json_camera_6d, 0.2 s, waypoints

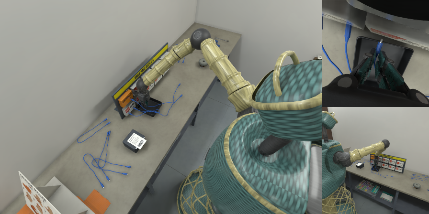R -133 -26 1337, -1 57 82, 54 -69 48, 11. Base. Camera 1912, -4 -59 -81
{"arm": {"position": [-0.133, -0.026, 1.337], "rotation": [-0.840, -0.450, 0.304, 0.543, -0.690, 0.478], "gripper": 0.011}, "base": [0.000, 0.000, 0.000]}

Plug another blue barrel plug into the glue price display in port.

{"arm": {"position": [-0.139, -0.030, 1.339], "rotation": [-0.837, -0.451, 0.310, 0.547, -0.691, 0.472], "gripper": 0.005}, "base": [0.000, 0.000, 0.000]}
